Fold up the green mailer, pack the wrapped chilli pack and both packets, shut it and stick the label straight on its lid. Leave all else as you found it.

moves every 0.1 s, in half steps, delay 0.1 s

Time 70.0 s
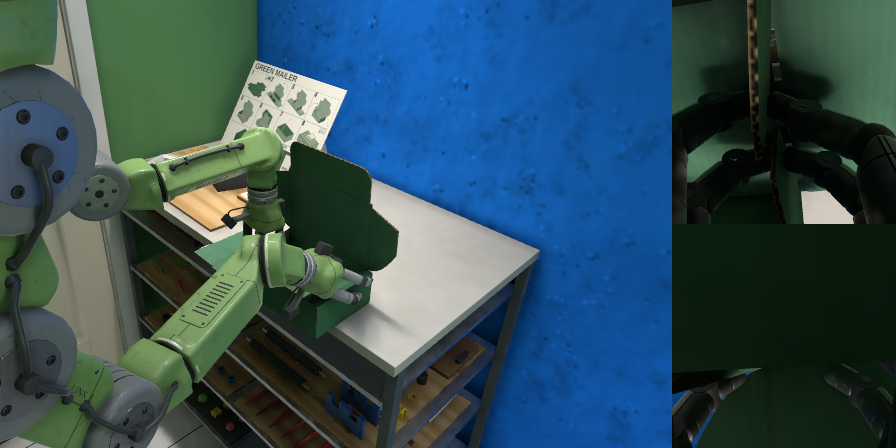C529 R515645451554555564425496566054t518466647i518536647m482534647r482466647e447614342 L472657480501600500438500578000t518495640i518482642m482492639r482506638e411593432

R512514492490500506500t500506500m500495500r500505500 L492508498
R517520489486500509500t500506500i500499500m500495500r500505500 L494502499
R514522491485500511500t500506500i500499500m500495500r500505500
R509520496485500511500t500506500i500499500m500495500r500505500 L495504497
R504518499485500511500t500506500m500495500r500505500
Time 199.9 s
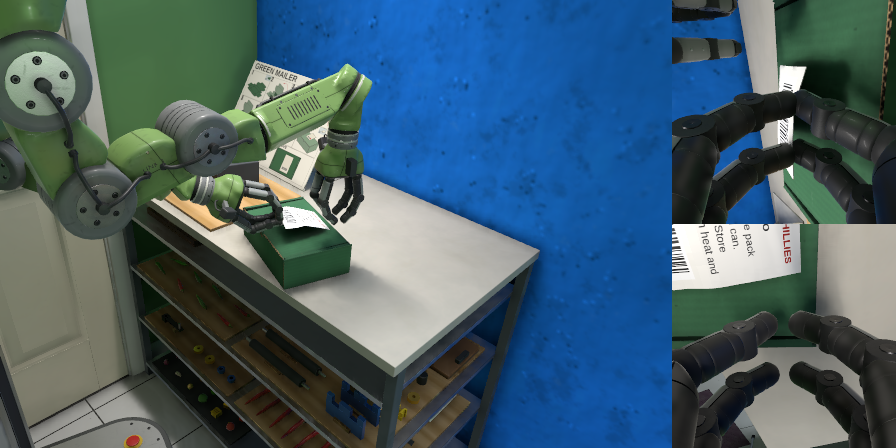C529 R508628484497600498588503547006t518489647i518511646m482511647r482489647e452572433 L478632488588541526461591488000t518510645i518501641m482501641r482510646e347609485

Lt500481490
hold
hold
R483500523 Le500486500
R465500548
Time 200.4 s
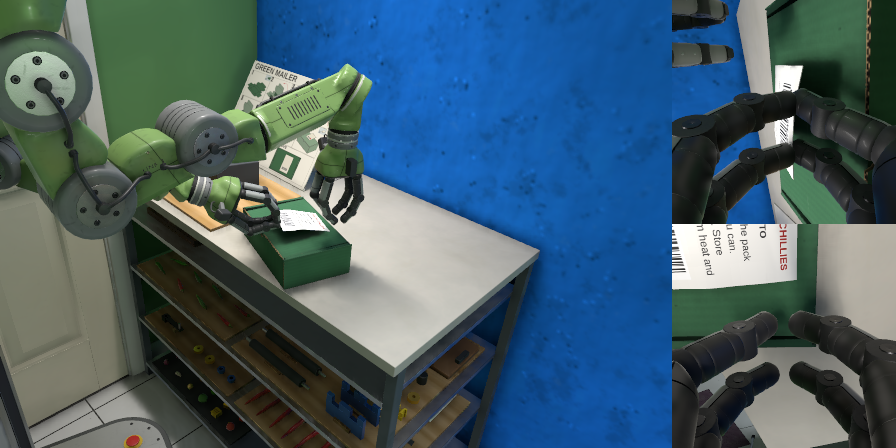C529 R508628484497600498588503547006t518489647i518511646m482511647r482489647e452572433 L477633488589541522461591490000t519510645i518501641m482501641r482510646e345609485

R457502558
R457506554
R471514541
R483528521
R490536506
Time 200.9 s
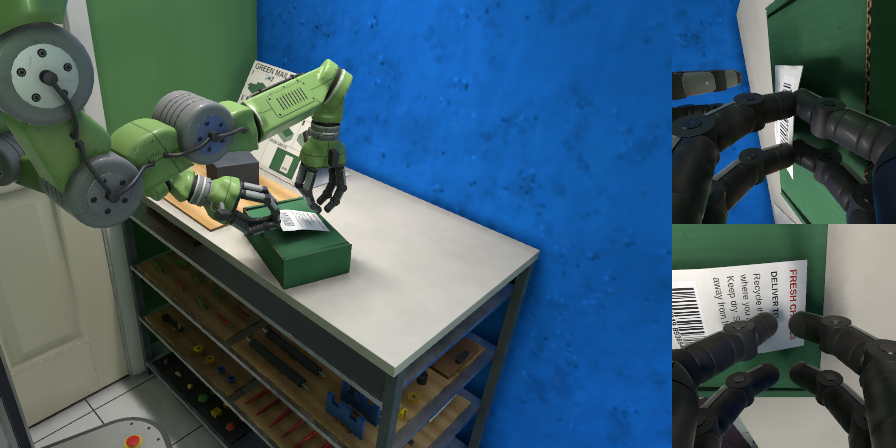C529 R499630497497600498588503547006t518489647i518511646m482511647r482489647e450571440 L477633488589541522461591490000t519510645i518501641m482501641r482510646e345607485

R494538501
R498532500
R498522500
R498518500
R498518498
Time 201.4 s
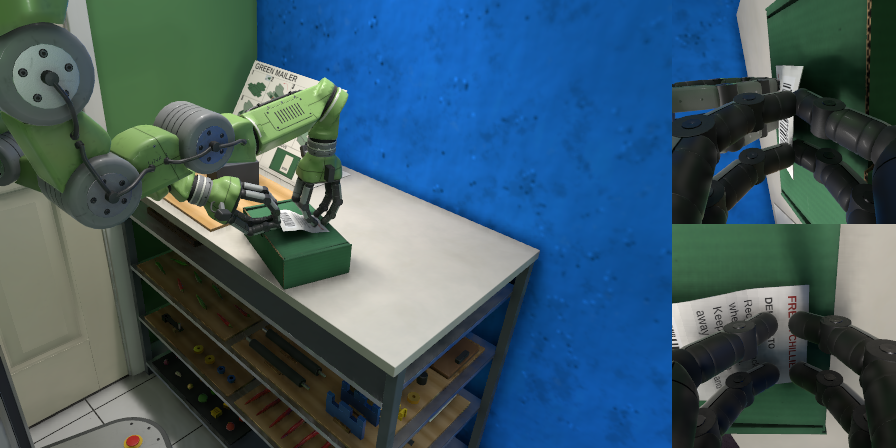C529 R498638498497600498588503547006t518489647i518511646m482511647r482489647e449575441 L477633487589541522461591490000t519510645i518501641m482501641r482510646e345607485

R498518498
R499520496m500501500
hold
Rm500502500
hold
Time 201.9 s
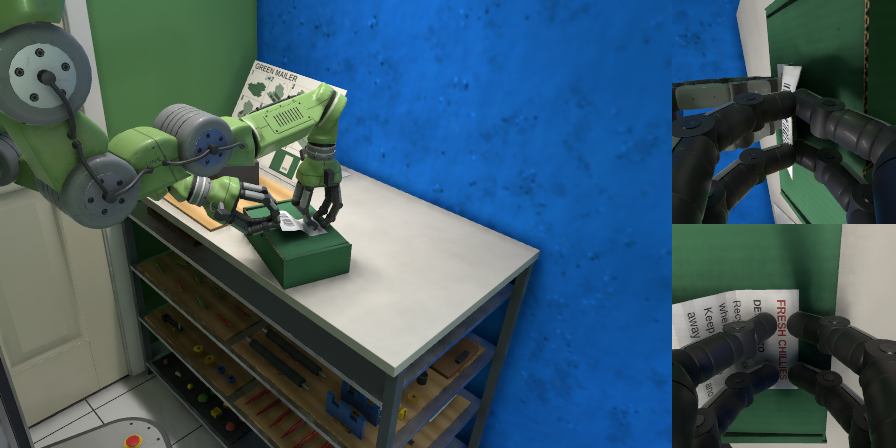C529 R498640499498600499588502547005t518489647i518510646m482510646r482489647e450576441 L477634487589541522461591490000t519510645i518501641m482501641r482511646e345607485

Rt500501500i500502502m500502501
Rr500501500 Lt500486492i500516490m500516490r500476486
Ri500503502m500503502 Lt500495498i500506497m500506497r500491496
R497520495 Lt500501500i500499500m500499500r500501500
Ri500504502 L500500498t500501500r500501500
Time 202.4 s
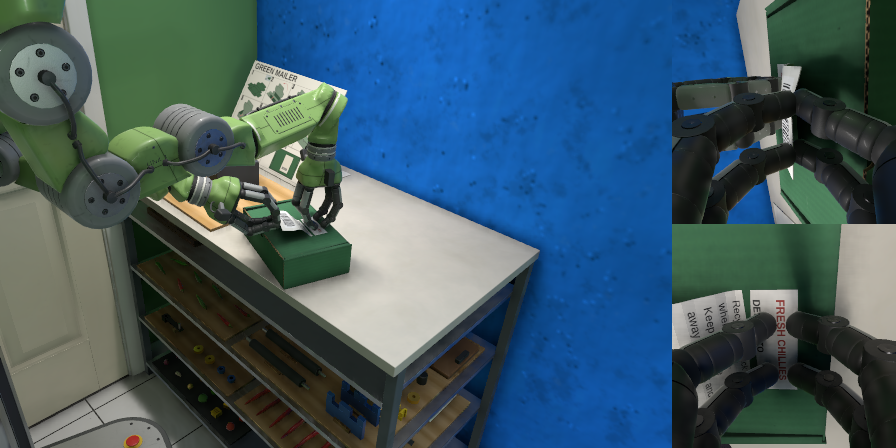C529 R498640499498600499588503547005t518488647i518509646m482510646r482488647e450576441 L477633488589541522461591490000t519511645i518500641m482501641r482511646e345607485

Rm500504502 Lt500501500i500498500m500498500r500501500
Rt500502499 Lt500501499i500498500m500497500r500502499
Ri500505502 Lt500505500i500492502m500491502r500506500
Rm500505502 Lt500511501i500483504m500482504r500512500
Rt500499500i500506503 Li500482504m500482504r500513500
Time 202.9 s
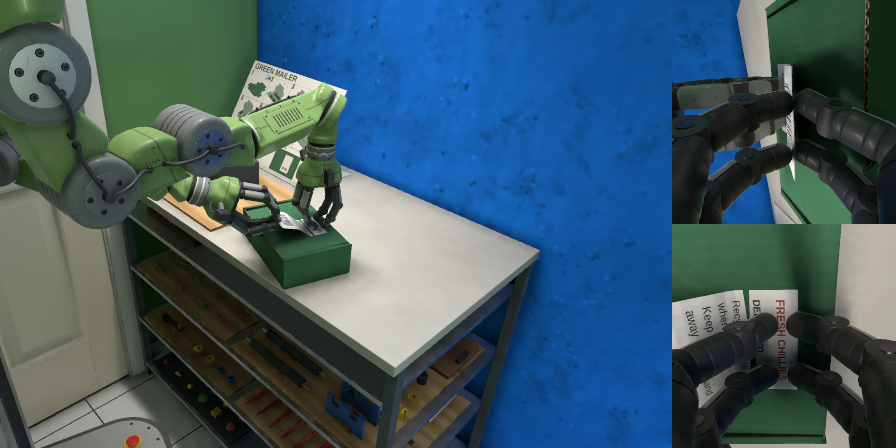C529 R498640499498600499588502547004t518490646i518509646m482510646r482489647e450576441 L477633487589541522461591490002t519514645i518496642m482497642r482515646e345607485

Rr500502500 Li500486503m500486503r500511500
Rm500506503 Lm500492502r500507500
Li500496501
Ri500507504
Li500498500m500499500r500500499
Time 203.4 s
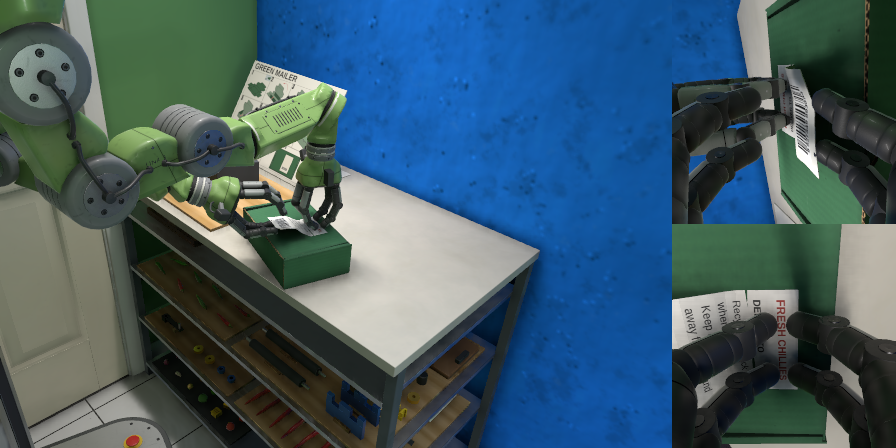C529 R498640499498600499588502547005t518489646i518510646m482510646r482489647e450576441 L477633487589541522461591490030t519524646i518478646m482478646r482528646e345607485

Rm500507503 Lm500499500r500499500
Ri500508504 Li500502500m500502500r500501500
Lt500497499i500508498m500507498r500495499
Ri500509504 Li500506499m500506499
Rm500508504r500499500 Li500504499m500504499
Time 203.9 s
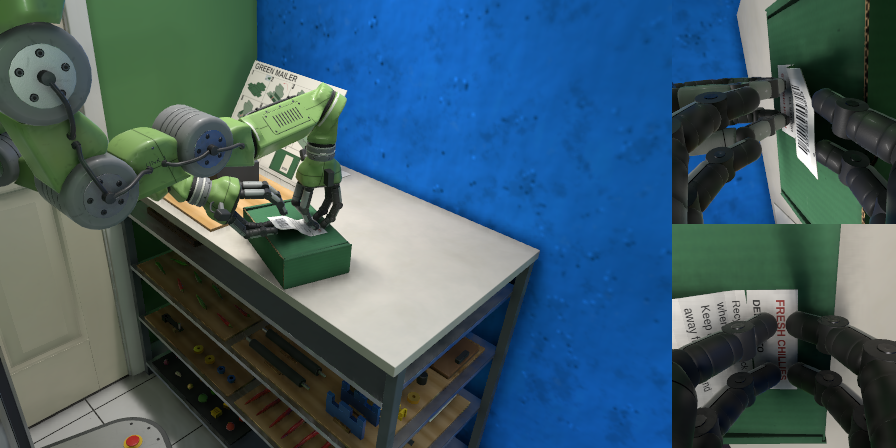C529 R498640499498600499588502547004t518489646i518509646m482509646r482490647e449576440 L477633487589541522461591490028t519523646i518479646m482479646r482527646e345607485

L502500500t500498500i500502500m500502500
Ri500510504m500509504 L504500501r500498501
Lt500503501i500493501m500493501r500501501
Ri500510504 Lr500501502
Ri500511504 Lt500503501
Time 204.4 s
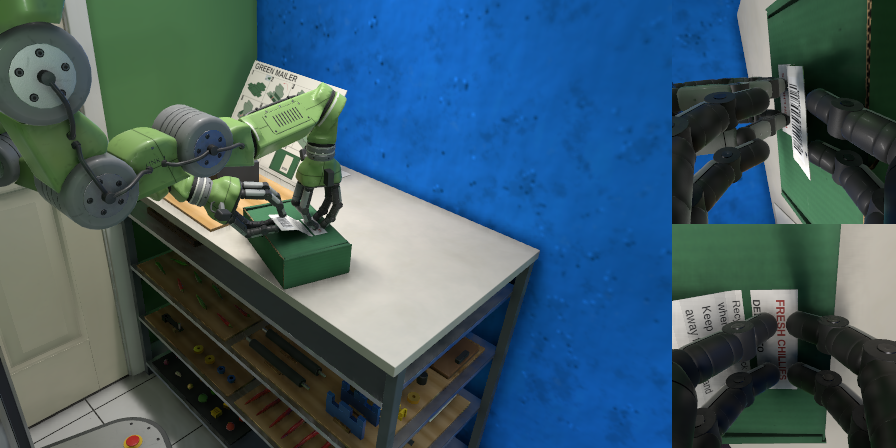C529 R498640499498600499588502547005t518489646i518509646m482509646r482489647e449576441 L477633487589541522461591490022t519521646i518482646m482482646r482523646e346607485

Rm500510504 Lr500501501
hold
Ri500512504m500511504 L500502500
L496502499
L490500498
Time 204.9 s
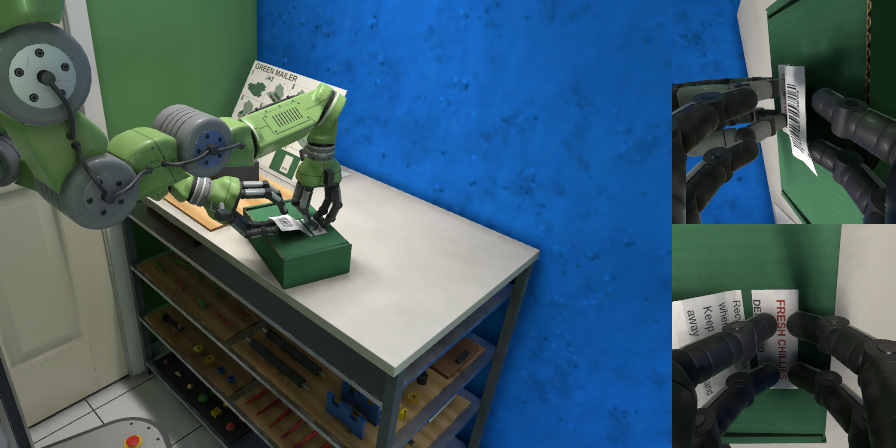C529 R498640499498600499588502547005t518489646i518510646m482510646r482489647e449576441 L477633487589541522461591490032t519524646i518476646m482476646r482524647e345607485

Ri500512504m500511504 L486500497
L482500498
Ri500512504m500512504 L475500494r500498498
Ri500513504 L471498494
Ri500511504m500511504 L480496496r500497498
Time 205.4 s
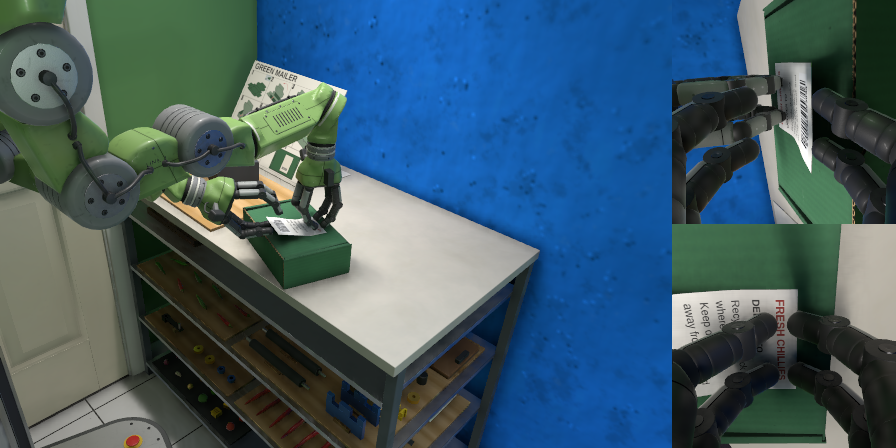C529 R498640499498600499588502547006t518489646i518511646m482510646r482489646e449576441 L473634487589541522461591490032t519524646i518476646m482476646r482526648e342607486

R497520495 L496500499
hold
Rm500509503
hold
Ri500509503
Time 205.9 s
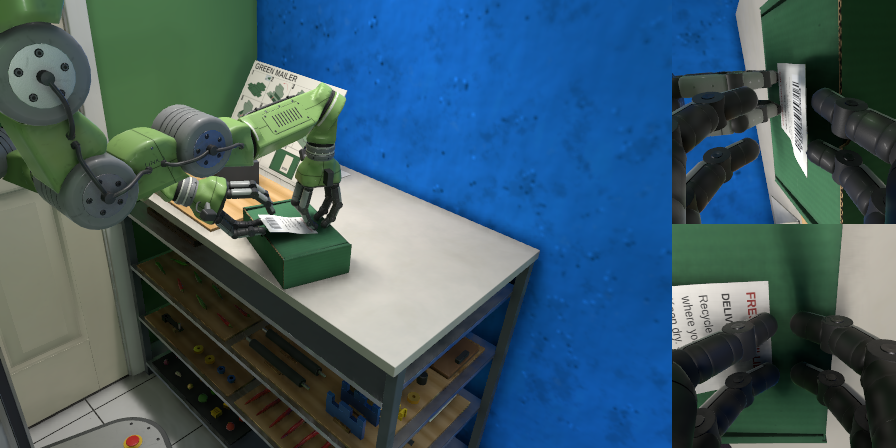C529 R498640499498600499588502547007t518489646i518512647m482511647r482489646e449576440 L470633486589541522461591490032t519524646i518476646m482476646r482523646e340606487

L502502500
Lr500501500
Ri500509504
hold
hold
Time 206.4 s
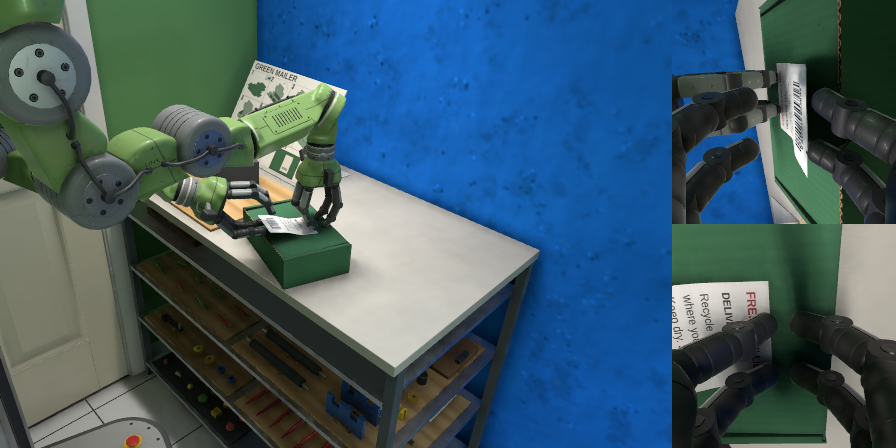C529 R498640499498600499588502547007t518489646i518512646m482511646r482489646e449576440 L471633486589541522461591490032t519524646i518476646m482476646r482524646e340606487

hold
R499508496i500508504e502506502
R499494496m500509504e502510502 Lr500500501e500500500
R500486498e502504502
R500480498m500503501e503498503
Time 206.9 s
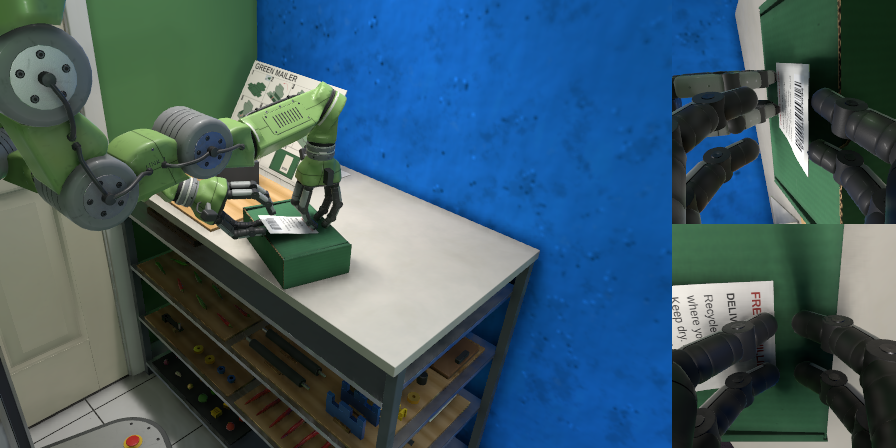C529 R498639498498600499588503547010t518489646i518515649m482516649r482489646e449577440 L471634486589541522461591490032t519524646i518476646m482476646r482524646e340606487

R500478498i500496498m500494498e503498503 L502498498e500498500
R498484498i500493497m500492497e503502503 L506498499
R498492500i500493497m500493497e503502503 L514500501e507500497
Ri500496498 L518502504
L520500504
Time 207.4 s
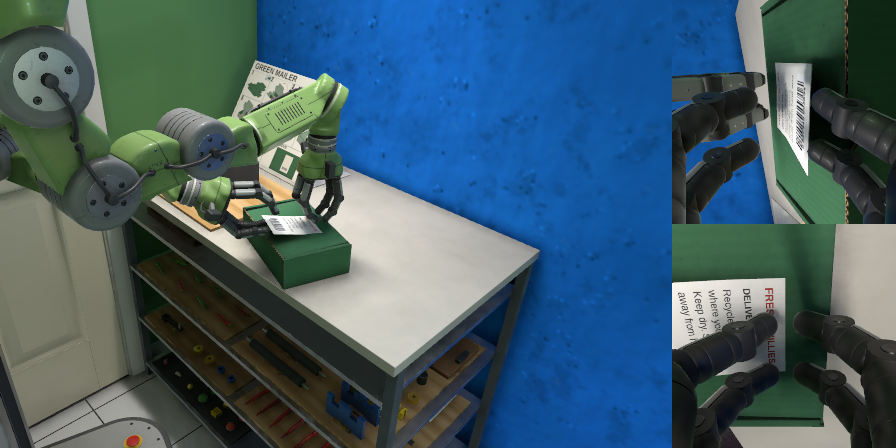C529 R498636498497600498588503547008t518489646i518513648m482513647r482489646e450578441 L473634487589541522461591490032t519524646i518476646m482476646r482524647e341606486

L518500504
L514500503r500500499
L510500500
hold
R498498498
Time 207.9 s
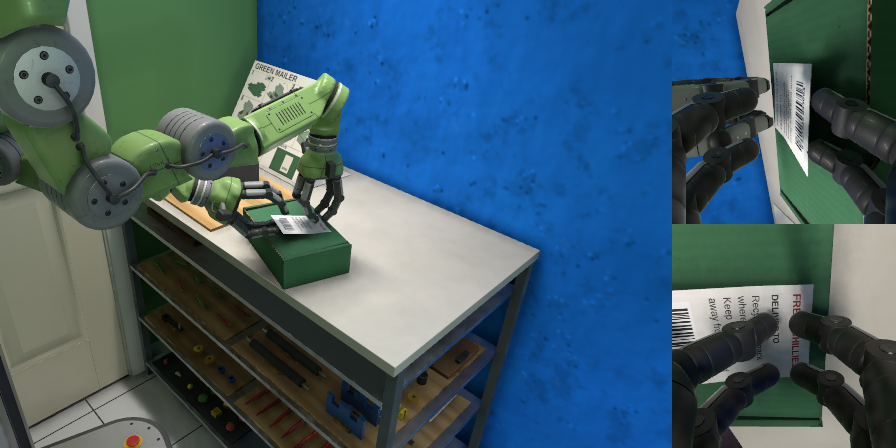C529 R498636499497600498588503547006t518489646i518511647m482511647r482489646e450578441 L477634488589541522461591490032t519524646i518476646m482476646r482524646e345607485

L498500500
hold
Rt500497500i500503500m500503500r500497500
R504496501t500491500i500509500m500509500r500491500
R507494504t500486500i500514500m500514500r500486500
R511496505t500483500i500517500m500517500r500483500 Lr500500501
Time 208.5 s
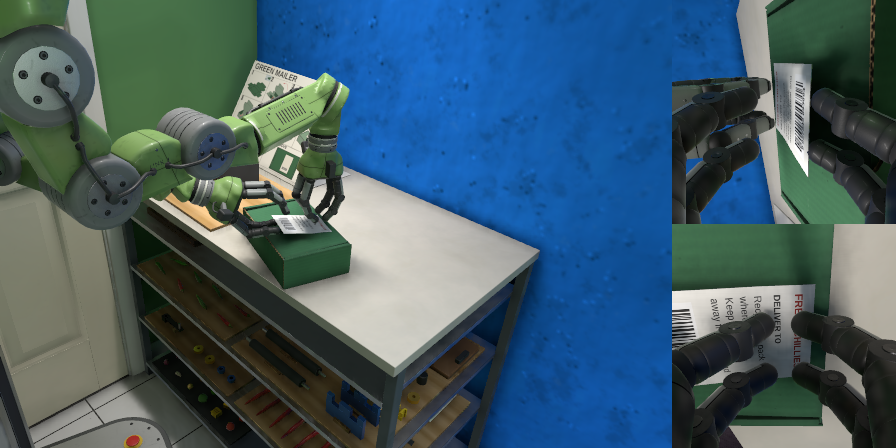C529 R499636499497600498588503547013t518485646i518514647m482514647r482486646e450577441 L478634488589541522461591490032t519524646i518476646m482476646r482524646e346607485

R511498505t500483500i500518500m500518500r500482500
R513496505t500485500i500516500m500516500r500484500
R513498505r500489500 Lr500499500
R513500507
R513500507
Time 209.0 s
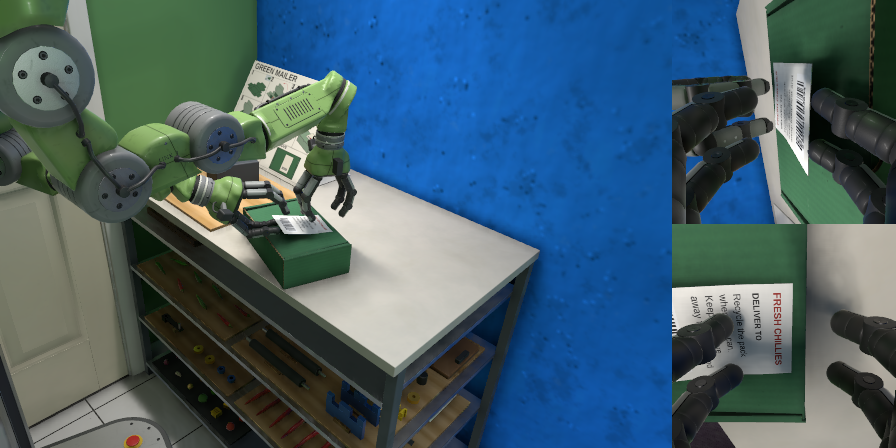C529 R502635500497600498588504547060t518461646i518538647m482538647r482462647e453575444 L478634488589541522461591490032t519524646i518476646m482476646r482524647e346607485

R511500505
R511502505
R509502504
R507504504
R507502504
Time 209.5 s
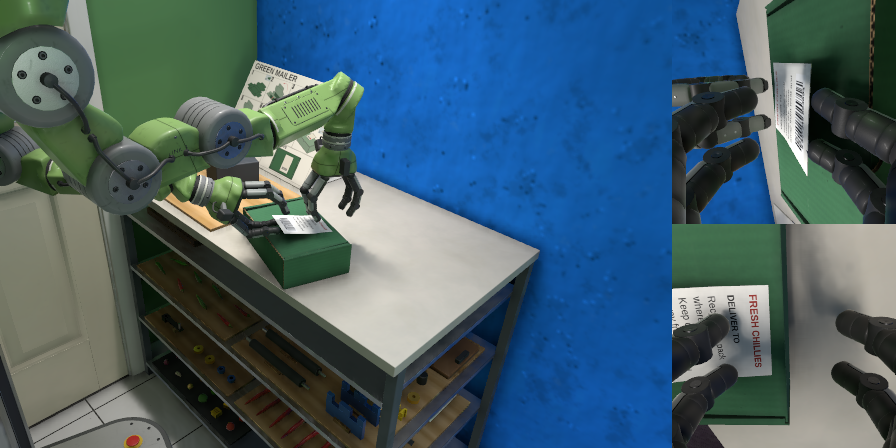C529 R506636502497600498588504547064t518460646i518539647m482540647r482460647e456574446 L478634488589541522461591490032t519524646i518476646m482476646r482524647e346607485

R505502503
R502504500
R500504500 Lr500500499
R500504498
R498504498
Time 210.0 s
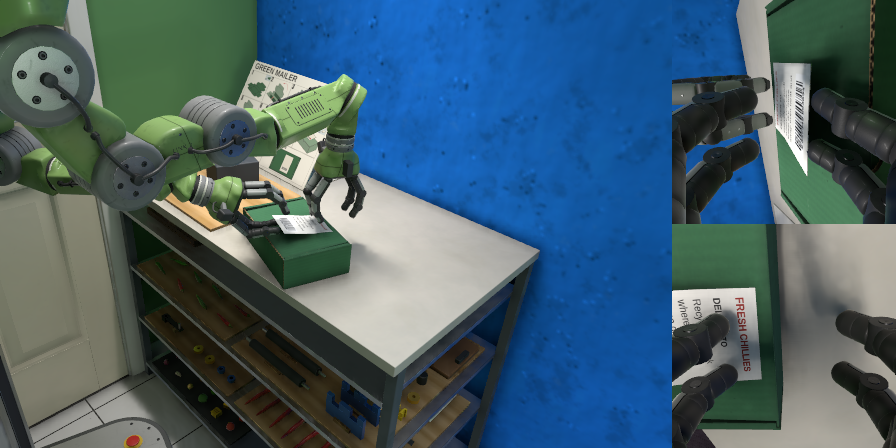C529 R507637503497600498588503547064t518460646i518539647m482540647r482460647e457574447 L478634488589541522461591490032t519524646i518476646m482476646r482523647e346607485

R498506498
R498508500 Lr500501500
R498510498
R498512498
R498514498
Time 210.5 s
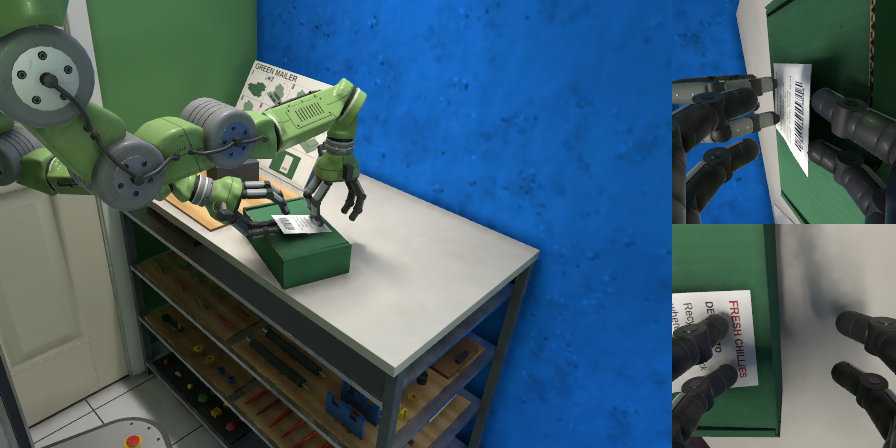C529 R507639503497600498588503547064t518460646i518539647m482540647r482460647e457575447 L478634488589541522461591490032t519524646i518476646m482476646r482524646e346607485

R498512500 Lr500500501
R498510498
hold
hold
hold
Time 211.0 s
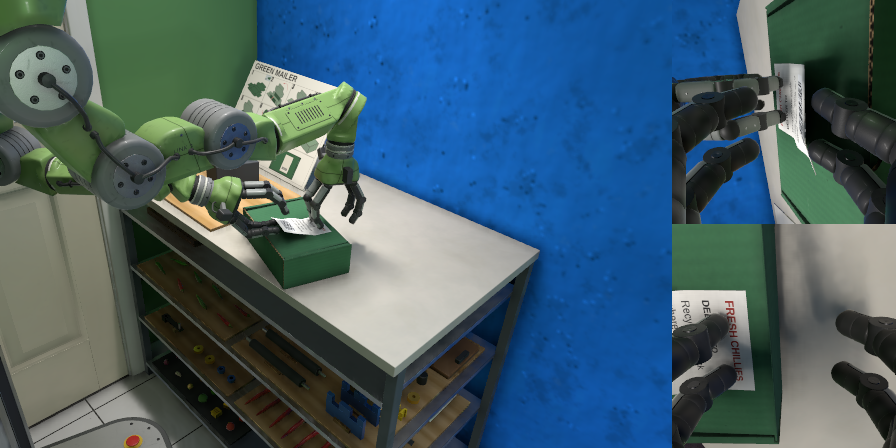C529 R507641503497600498588504547064t518460646i518539647m482540647r482460646e458575447 L477634488589541522461591490032t519524646i518476646m482476646r482524647e346607485

hold
Rr500501501
hold
Rr500501502
L495500495
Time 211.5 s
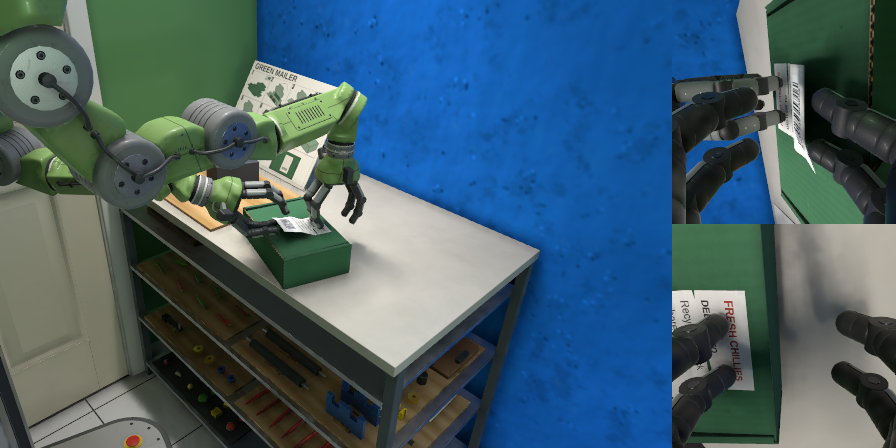C529 R507641503497600498588504547064t518460646i518539647m482540647r482459646e458575447 L477634488589541522461591490032t519524646i518476646m482476646r482524647e346607485

L489500494r500499499
R497510497 L491500494
Rr500503501 L493500496
hold
Rr500504501
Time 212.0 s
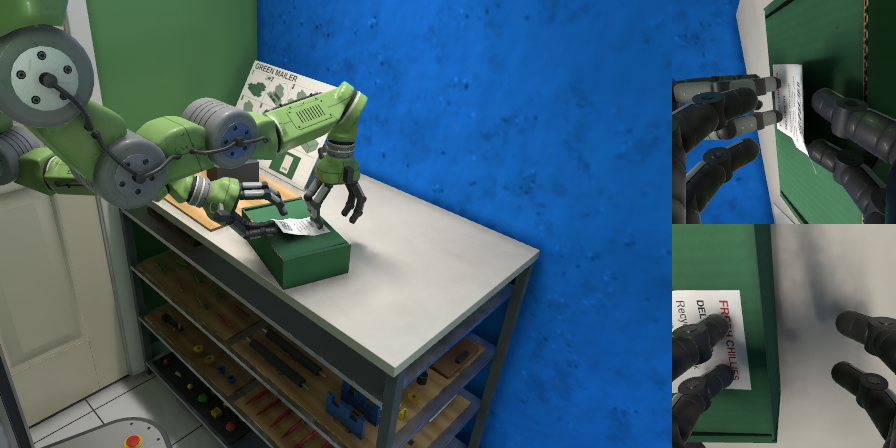C529 R507641504497600498588504547064t518460646i518539647m482540647r482458647e458575448 L476634487589541522461591490032t519524646i518476646m482476646r482524647e345607485

Rr500504501 L498500498500500502500
Rr500505501e497508495 L500500500496500509500r500499499e509504496
L502498500489500520500
R498510498 L504498501486500528500
Rr500505500 L504498501485500530500
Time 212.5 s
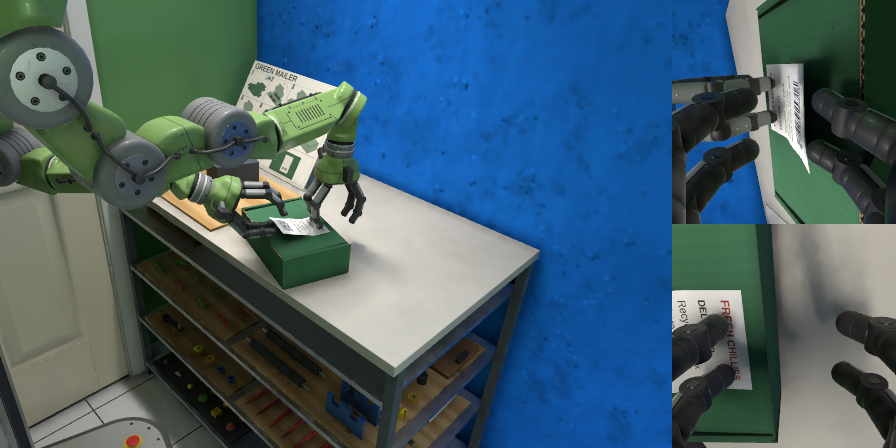C529 R507641503497600497588504547064t518460646i518539647m482540647r482459647e458575448 L476634488586547520455588487032t519524646i518476646m482476646r482523646e346607485

L504500501483500529500
Rr500506500 L504500501483500529500
L504498501483500529500r500501500
Rr500506501 L504498501485500530500r500501501
Rr500506501 L504500501486500526500
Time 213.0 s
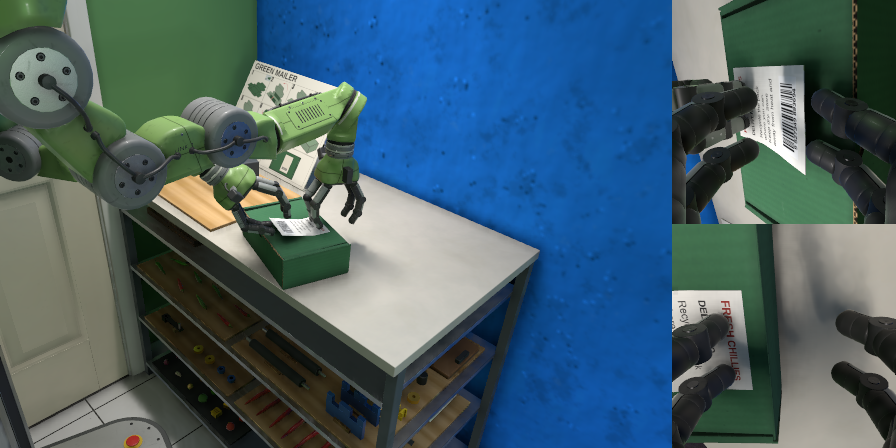C529 R507641503497600497588504547064t518460646i518539647m482540647r482459646e458575448 L477635488570570511433570475032t519524646i518476646m482476646r482523646e357602483

L504500501489500522500
Rr500507501 L502498500493500513500
L502498500
Rr500508501
hold
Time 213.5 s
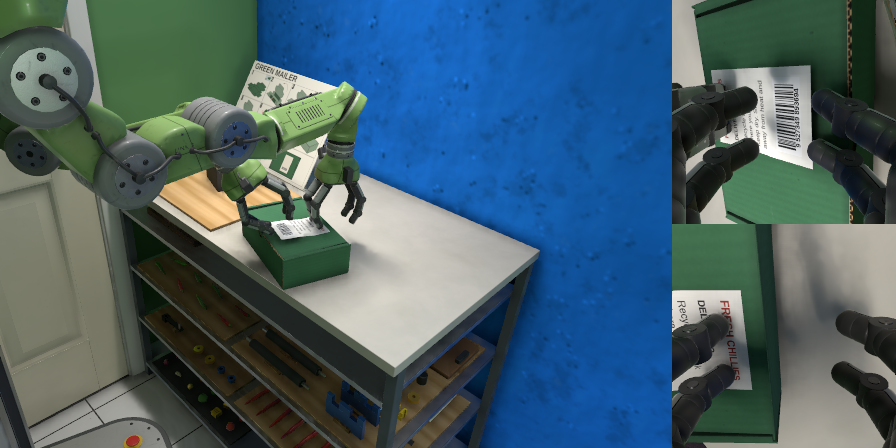C529 R507641503497600497588504547064t518460646i518539647m482540647r482458647e458575448 L477635488559581505424557470032t519524646i518476646m482476646r482524647e365599483

hold
Rr500508500
L498500500
L498498500
hold
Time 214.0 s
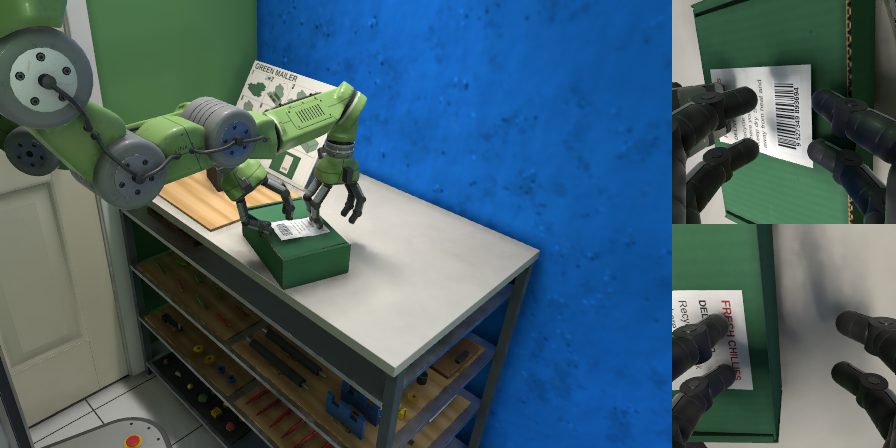C529 R507641503497600497588504547064t518460646i518539647m482540647r482459647e458575448 L477635488558581505424557470032t519524646i518476646m482476646r482524647e365599483

hold
Rr500509500
hold
L495500497
L489500495
L479496491
L472492490503500497500
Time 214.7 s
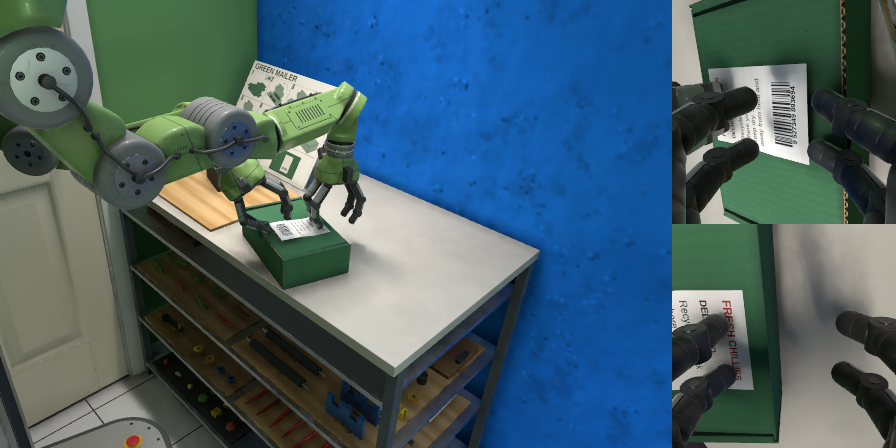C529 R507641503496600497588504547064t518460646i518539647m482540647r482459647e458575448 L476635488558581505424557470032t519524646i518476646m482476646r482524647e364599483

L460490487506500491500
Rr500509500 L448486486507500485500
L451486489507500487500
L475492492
L497498497
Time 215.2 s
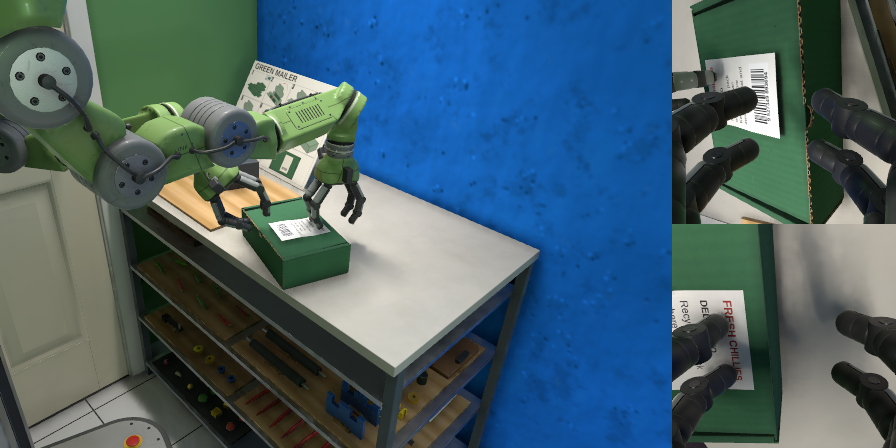C529 R507641503496600497588504547064t518460646i518539647m482540647r482460646e458575448 L465632485565575509429565473032t519524646i518476646m482476646r482524647e349599483

hold
hold
hold
R498492498t500503500i500497500m500497500r500508500 L478494497503500495500
R497476497502498498500t500508500i500492500m500492500r500510500 L456486494507500487500
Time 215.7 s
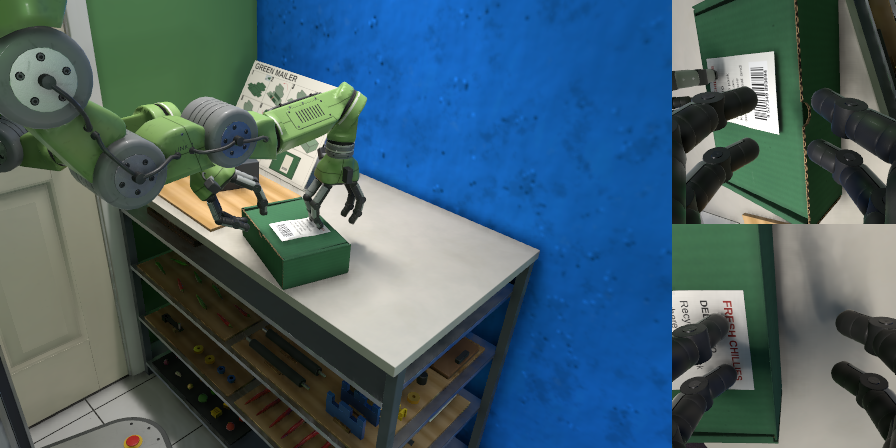C529 R507641503496600497588504547064t518460646i518539647m482540647r482460646e458575448 L465632485565575509429565473032t519524646i518476646m482476646r482524647e348599483

R493466496t500512500i500488500m500488500r500511500 L444484494507500485500
R485468493t500512500i500488500m500488500r500512500 L444484494507500485500
R476480487t500512500i500488500m500488500r500512500 L444484494509500486500
R469492483t500512500i500488500m500488500r500512500 L446486494509500486500
R465500480t500511500i500489500m500489500r500505500 L448486495509500486500
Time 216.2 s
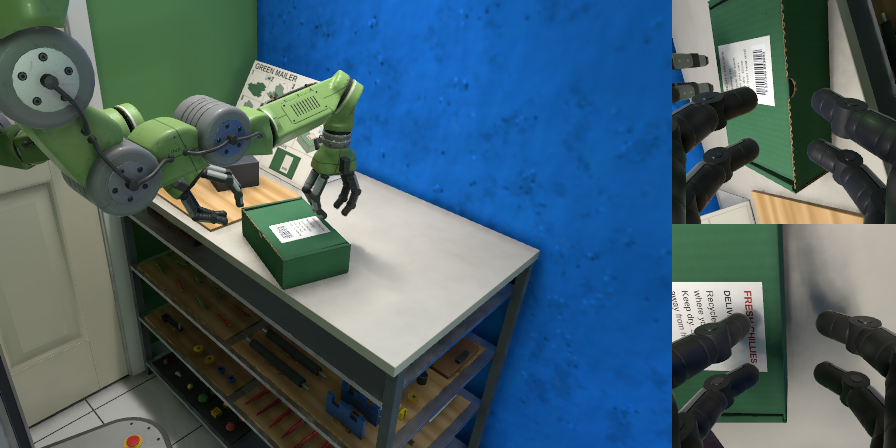C529 R504635502497600499588503548035t518475646i518526647m482526647r482477647e455574445 L452628484574566514438575477032t519524646i518476646m482476646r482524647e331600488

R466502478t500505500i500494500m500494500r500505500 L452486496507500487500
R466502478i500498499m500498499e474520480 L470490497504500491500e474498523
R464502480t500505498i500492497m500492497r500509497
R464500478t500502500i500498500m500498500r500501500
R464500478t500503499i500495499m500495499r500504499
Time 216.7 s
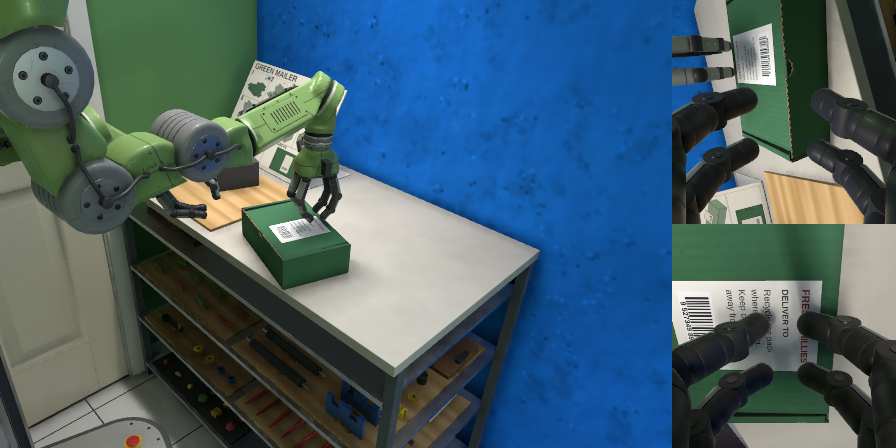C529 R495635497498600499588503548014t518485646i518515646m482515646r482486646e447578439 L442625484580558516445581481032t519524646i518476646m482476646r482524647e320600496

R466502478t500506498i500491497m500491497r500509497
R467502481t500499501i500502501m500502501r500498501
R476508487
R486514491
R495518495
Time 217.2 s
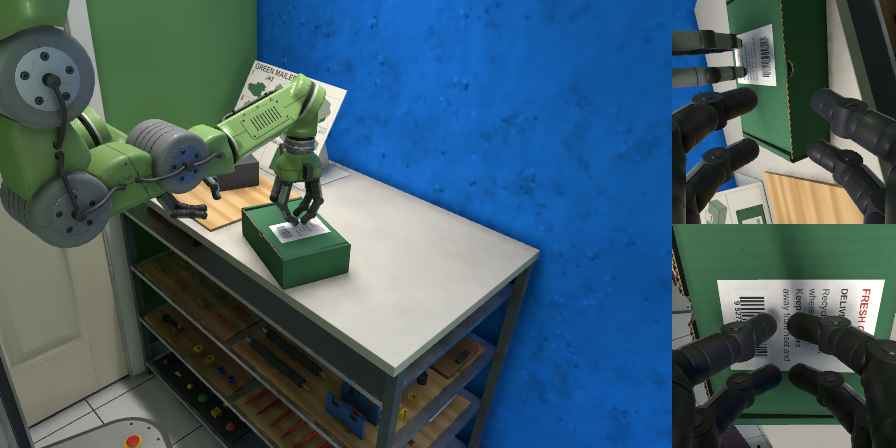C529 R487636492498600499588503548008t518487646i518512646m482512646r482489646e441581433 L443625483580558517445581481032t519524646i518476646m482476646r482524647e320601496

R498522498
R500522498
R498520498
R498512498
R497510497
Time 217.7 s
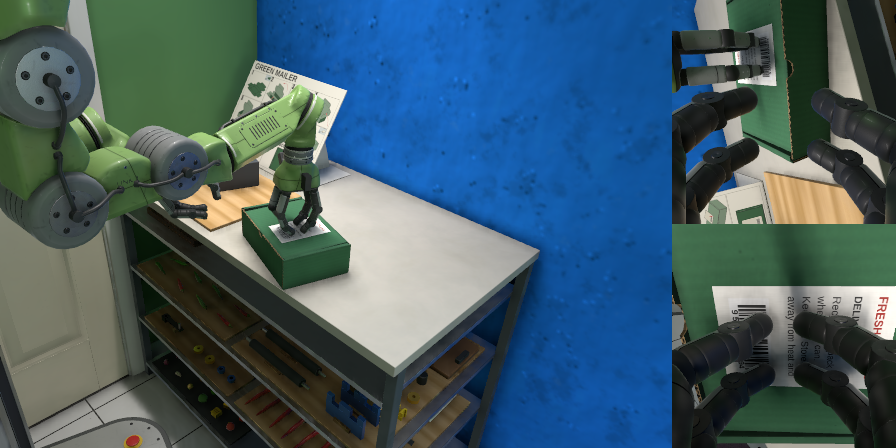C529 R487641492497600499588503548011t518486647i518513646m482514646r482486647e441583432 L443625484580558517445581481032t519524646i518476646m482476646r482524647e320601496

hold
Ri500502501
Rt500497500i500505501m500504501r500497500
R498510498t500491500i500512501m500511501r500491500
Rt500486500i500520501m500519501r500486500
R502508500t500483500i500529501m500528501r500482500
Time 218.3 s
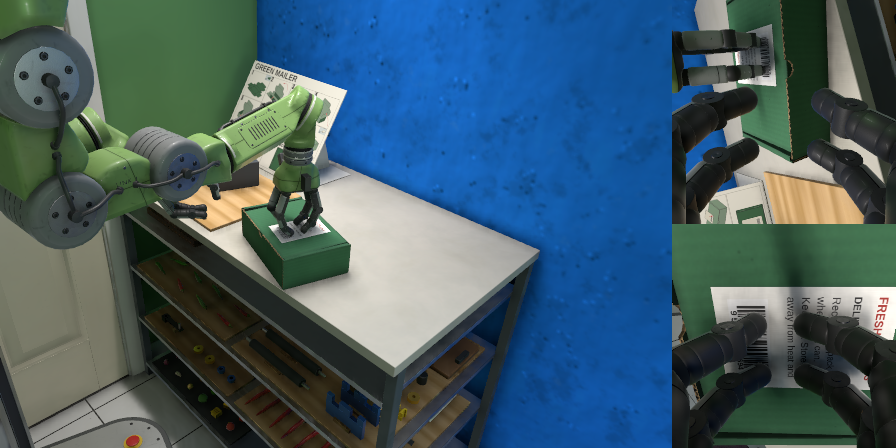C529 R486641492498600499588503548019t518480647i518515645m482515645r482481646e441583432 L442625483580558517445581481032t519524646i518476646m482476646r482524647e320601496

Rt500483500i500535500m500535500r500480500
R504508499t500484500i500537498m500537498r500482500
R506510499i500531497m500531497r500489500
R506510499i500521498m500522498
R504508499i500511499m500511499
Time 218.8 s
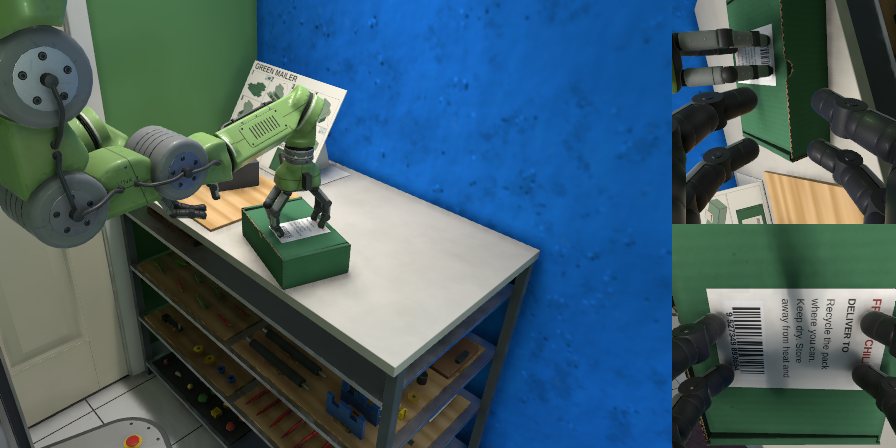C529 R487641493498600499588502548084t518457647i518557644m482556644r482457647e441583433 L442625483580558517445581481032t519524646i518476646m482476646r482524647e320601496

R504508499i500502501m500503501
R504506499i500495502m500496502
R502506498i500490503m500491503
R502506500i500488503m500488503
R502508498i500486503m500487503
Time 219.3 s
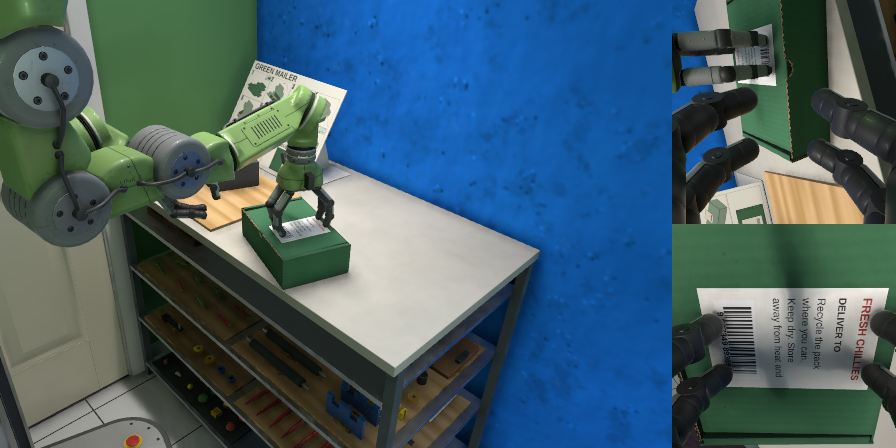C529 R489640493499600499588502548086t518456647i518558645m482558645r482457647e442583434 L442625483580558517445581481032t519524646i518476646m482476646r482524647e320601496

R500504498i500485502m500486502
R497478493500500500500i500485502m500486502
R498448489504500493500i500487501m500487501
R503436484511500478500i500495500m500496500e469508465 Le500498500
R505444477518500465500i500501499m500501499e452540447 Le506506501
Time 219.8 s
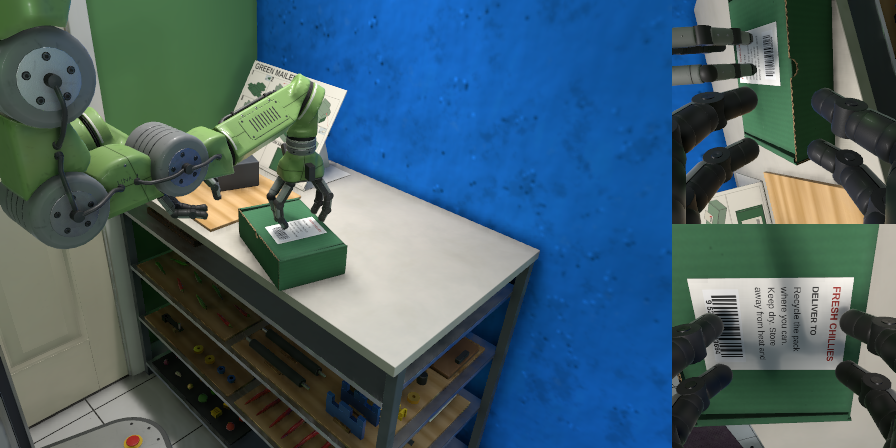C529 R490633493504600502588496548069t518456647i518541647m482541647r482457647e441581432 L443625484580558517445581481032t519524646i518476646m482476646r482524647e320601496

R506450471524500458500i500503499e446554439 Le504504501
R506452473523500460500e450548440 Le504502501
R504470482514500474500i500502500
Rm500501500
hold
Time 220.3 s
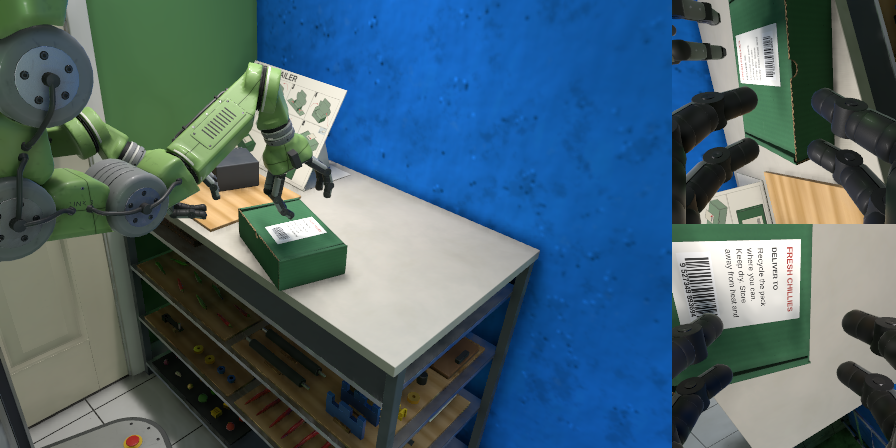C529 R492622488533593518582463544072t518456647i518543647m482543647r482457647e429591419 L442624483580558517445581481032t519524646i518476646m482476646r482524647e320601496

hold
R500500498
hold
R499498496
R499498496
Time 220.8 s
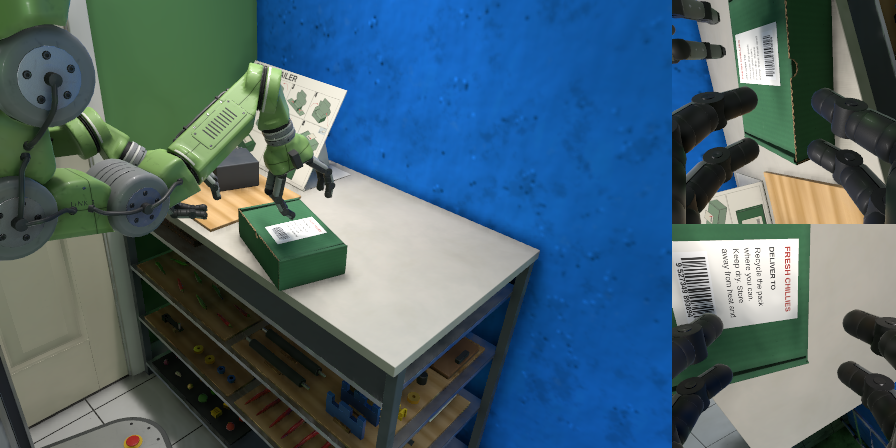C529 R492623488532593518582463544072t518456647i518544647m482544647r482457647e429591419 L443625483580558517445581481032t519524646i518476646m482476646r482524647e320601496

R499500496
hold
hold
hold
hold
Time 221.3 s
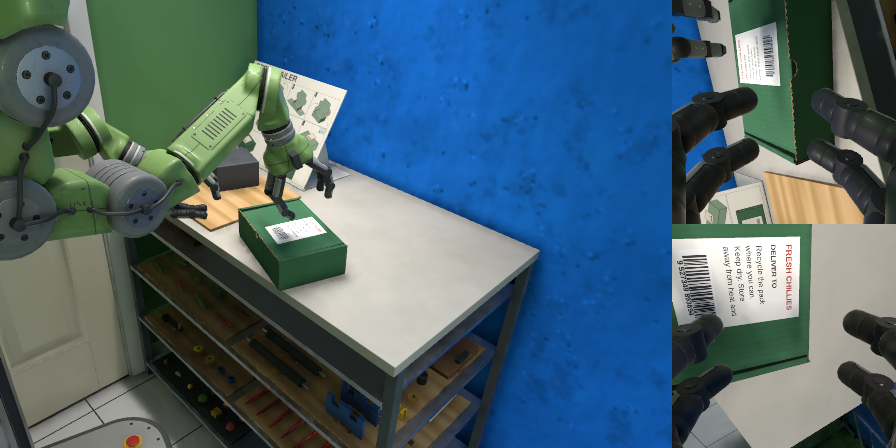C529 R492623488532593518582463544072t518456647i518544647m482544647r482457647e429592418 L443625483580558517445581481032t519524646i518476646m482476646r482524647e320601496

hold
hold
hold
hold
hold
